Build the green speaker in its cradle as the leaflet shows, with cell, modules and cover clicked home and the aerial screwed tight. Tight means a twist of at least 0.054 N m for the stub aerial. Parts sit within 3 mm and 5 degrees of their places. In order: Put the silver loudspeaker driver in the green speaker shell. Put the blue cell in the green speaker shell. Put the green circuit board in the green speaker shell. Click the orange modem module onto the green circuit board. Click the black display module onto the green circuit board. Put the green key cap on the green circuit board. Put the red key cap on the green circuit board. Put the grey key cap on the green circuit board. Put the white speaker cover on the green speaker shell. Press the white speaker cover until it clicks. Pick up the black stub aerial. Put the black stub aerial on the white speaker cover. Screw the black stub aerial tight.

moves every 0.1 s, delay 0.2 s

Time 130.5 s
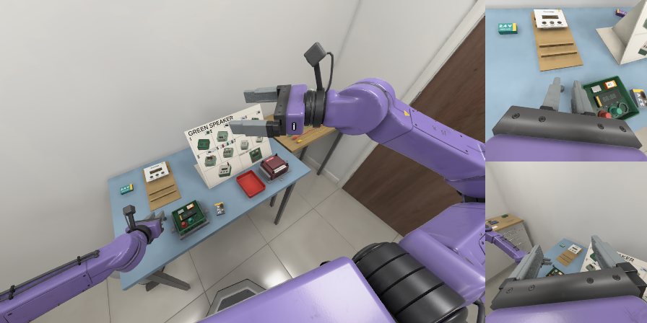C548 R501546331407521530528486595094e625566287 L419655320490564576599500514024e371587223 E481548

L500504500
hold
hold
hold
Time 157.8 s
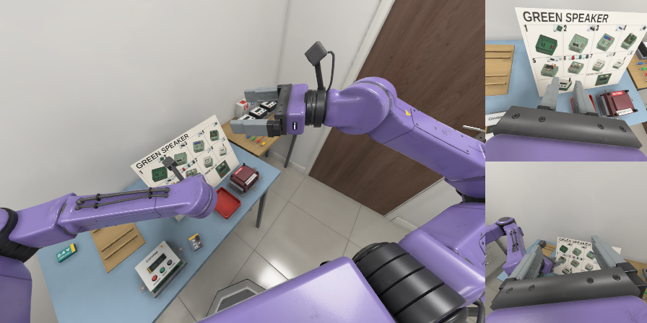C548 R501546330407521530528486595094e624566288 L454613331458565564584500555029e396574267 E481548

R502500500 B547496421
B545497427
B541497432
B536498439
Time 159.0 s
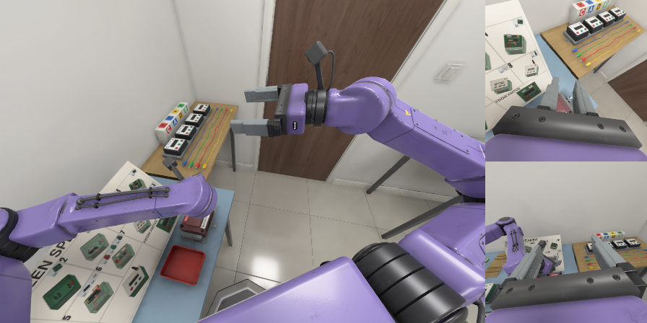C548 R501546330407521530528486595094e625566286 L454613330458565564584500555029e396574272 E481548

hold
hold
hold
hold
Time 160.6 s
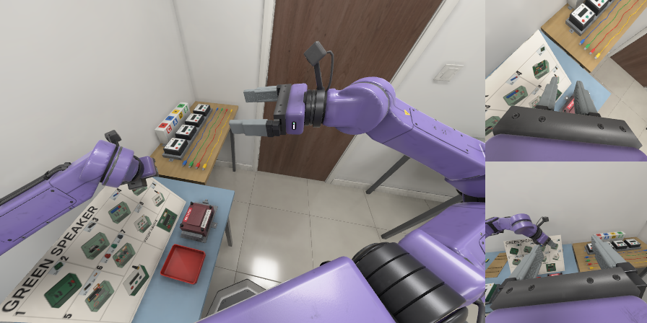C548 R501546331407521530528486595094e625566287 L425602331481584551594501533033e378577249 E481548

L433490497480517496500
L432493497480517497500
L432496497480518497500
L431497497479518498500
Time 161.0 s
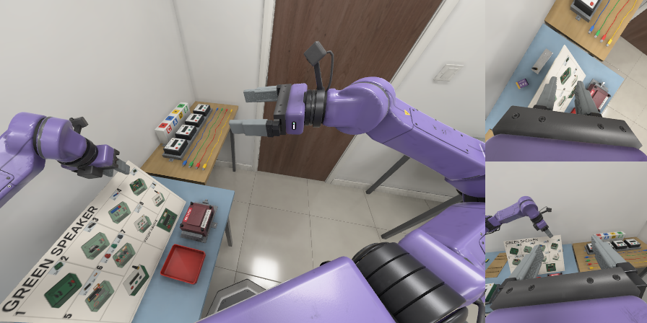C548 R501546331407521530528486595094e625566287 L405598330493594535599501516036e374574240 E481548

L431498497480517499500
L437499497482515500500
L445499497485513501500
L459499497488510502500
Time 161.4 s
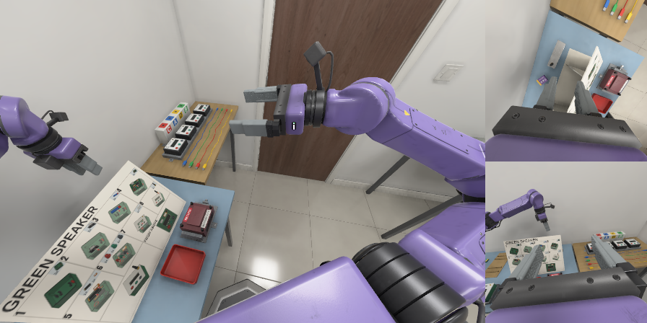C548 R501546331407521530528486595094e625566287 L384597329501599514600500497036e375569241 E481548

L471499498492507502500
hold
L492500499498502501500
hold
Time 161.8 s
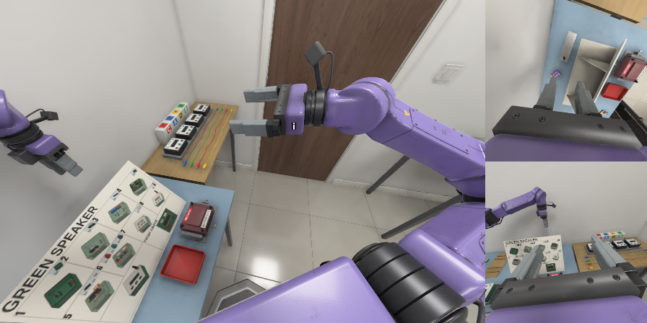C548 R501546331407521530528486595094e625566286 L371597329501600501599500487036e377563246 E481548

hold
hold
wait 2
Le501493500
Le501489499
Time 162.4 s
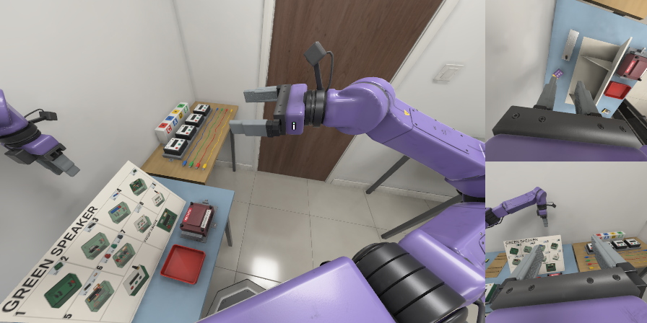C548 R501546331407521530528486595094e625566287 L369597329500600500599500486036e378562247 E481548

Le502484498
Le502483497
L500500500500500500500
hold
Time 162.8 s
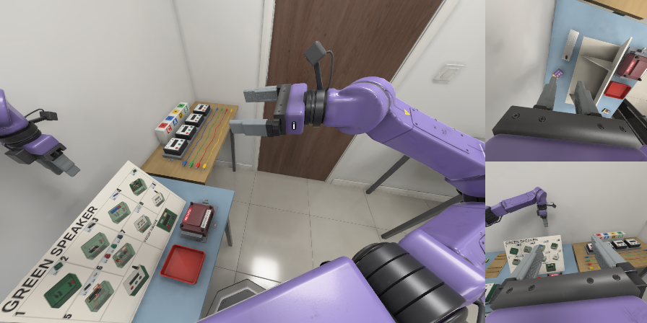C548 R501546331407521530528486595094e625566287 L369597329500600500599500486036e378559247 E481548

hold
hold
hold
L500507500
L500515500
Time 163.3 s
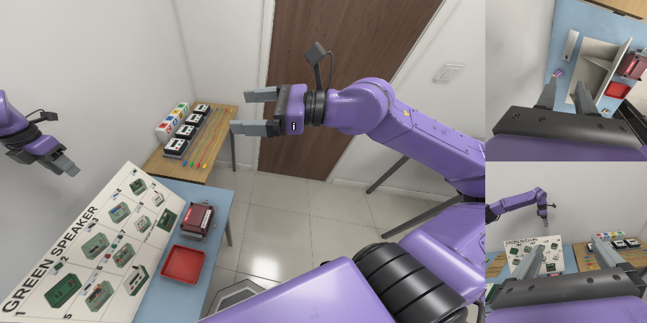C548 R501546331407521530528486595094e625566287 L369597329500600500599500486036e379557246 E481548

L500528500
L500538500
L500548500
L500555499
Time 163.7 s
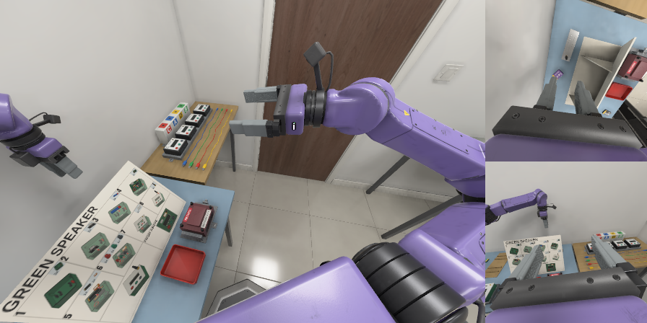C548 R501546331407521530528486595094e625566287 L369601329500600500599500486036e378559246 E481548

L500559499
L500561499
L500561500
L500562500
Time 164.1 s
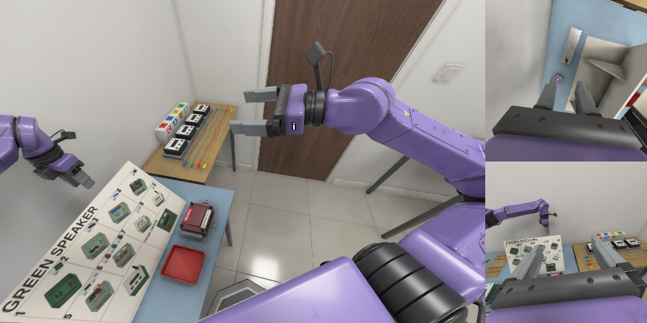C548 R501546331407521530528486595094e625566287 L369617329500600500599500486036e377565245 E481548

L500562500
L500561500
L500558499
L501553499
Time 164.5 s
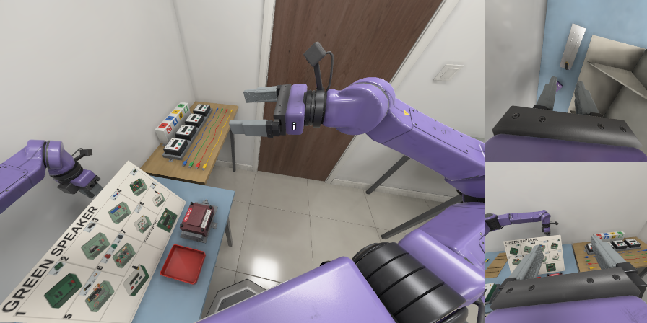C548 R501546331407521530528486595094e625566287 L369635329500600500599500486036e376572245 E481548

L501545499
L500535500500500500500
L500524500
L500515500
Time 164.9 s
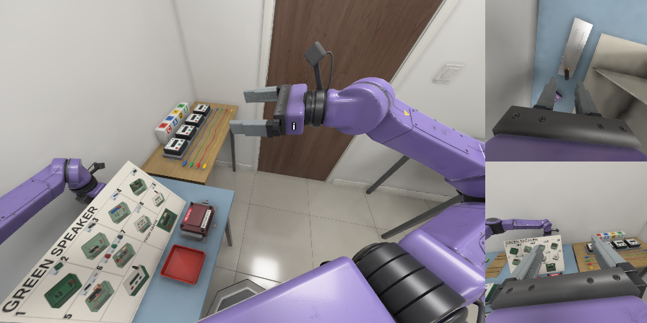C548 R501546331407521530528486595094e625566287 L370652329500600500599500486036e377579247 E481548

hold
hold
hold
hold
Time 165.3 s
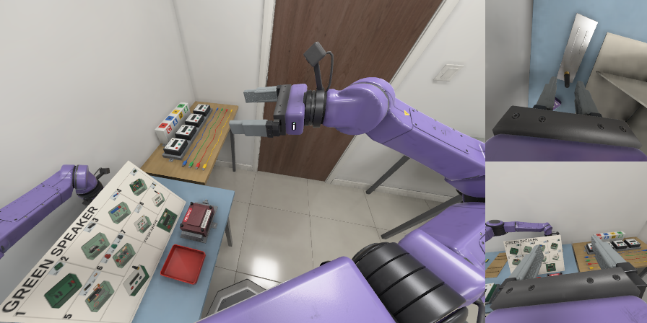C548 R501546331407521530528486595094e625566287 L369659329500600500599500486036e378582248 E481548

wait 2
L500500500e500493502
Le501485505
Le502479508
Le502477508
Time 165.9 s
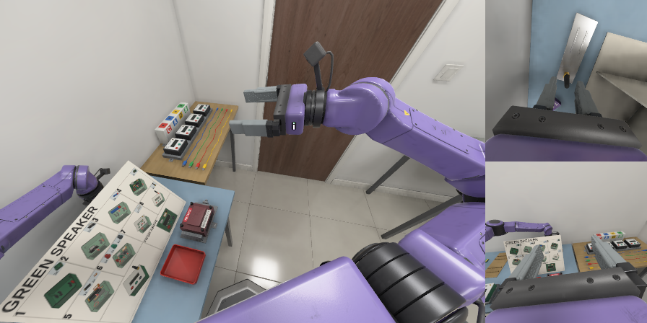C548 R501546331407521530528486595094e625566287 L370659329500600500599500486036e378580249 E481548

Re500500500 Le504478508
Le504481507
hold
hold
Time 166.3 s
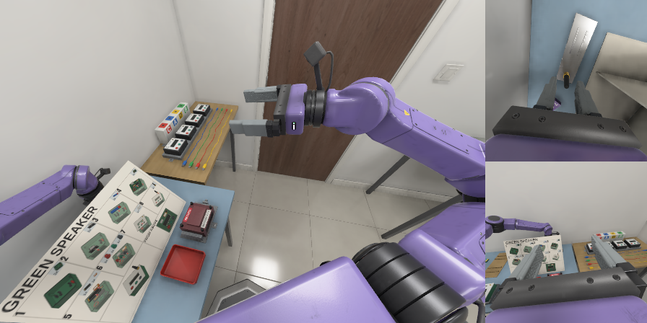C548 R501546331407521530528486595094e625566287 L370659329500600500599500486036e378575250 E481548

hold
L500500500
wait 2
L500504500
L501509499
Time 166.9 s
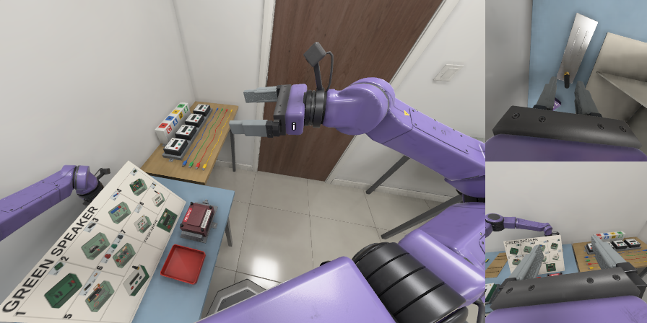C548 R501546331407521530528486595094e625566287 L369659329500600500599500486036e379572252 E481548

L501515499
L501520499
L501523500
L501523500
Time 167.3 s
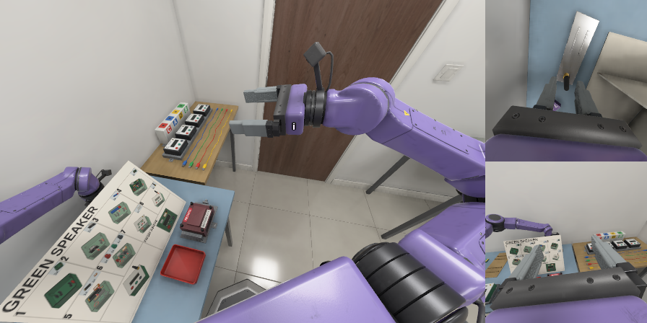C548 R501546331407521530528486595094e625566287 L370662329500600500599500486036e379573252 E481548

L501521500
L500516500
L500512500
L500507500
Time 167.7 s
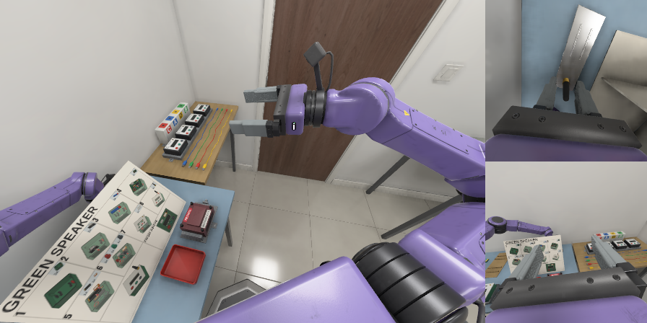C548 R501546331407521530528486595094e625566287 L370669328500600500599500486036e380576254 E481548

hold
L500502500
hold
hold
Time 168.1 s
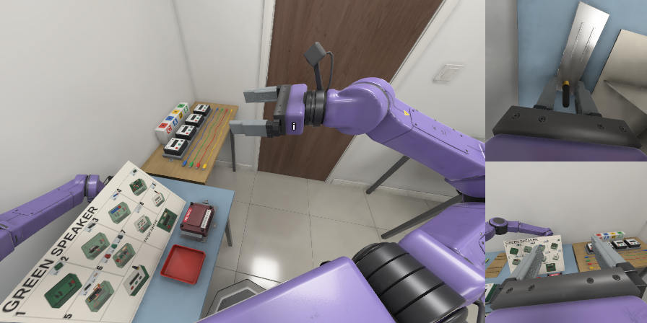C548 R501546331407521530528486595094e625566287 L370671328500600500599500486036e381578254 E481548

hold
L500500500500500500495
hold
L500500500500500500495
hold
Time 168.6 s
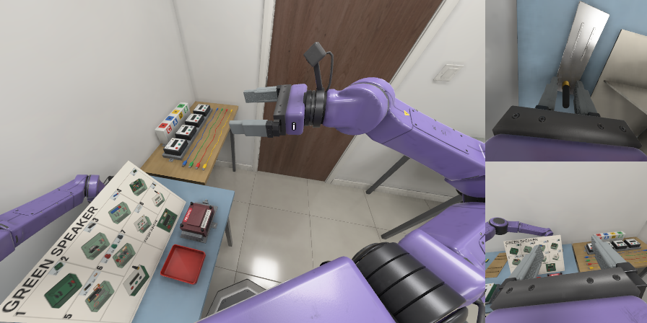C548 R501546331407521530528486595094e625566287 L370671329500600500599500486031e381578255 E481548

L500500500500500500495
hold
L500500499500500500495
hold
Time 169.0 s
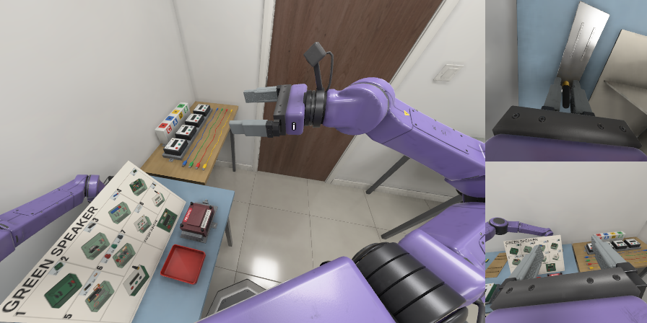C548 R501546331407521530528486595094e625566287 L370671329500600500599500486021e381578255 E481548

L500499500500500500495
L500499500
L500499500500500500496
hold
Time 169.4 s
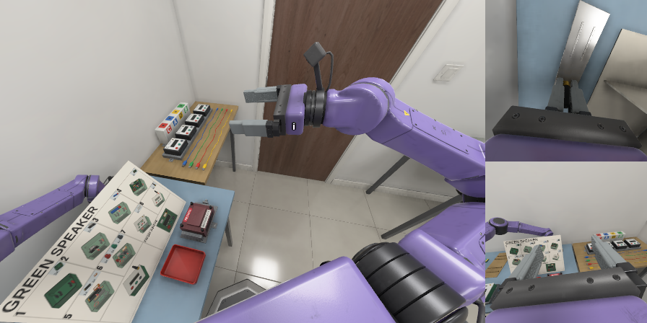C548 R501546331407521530528486595094e625566287 L370671328500600500599500486014e381578254 E481548

L500500500500500500496
L500500500500500500505
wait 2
L500495500
L500488500
L500476500
L500465499
L501452499
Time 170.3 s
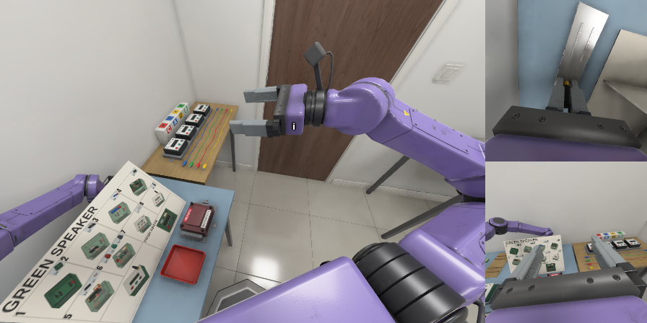C548 R501546331407521530528486595094e625566286 L370669329500600500599500486014e380577254 E481548

L500443499
L500435499
L500430500
L500427500
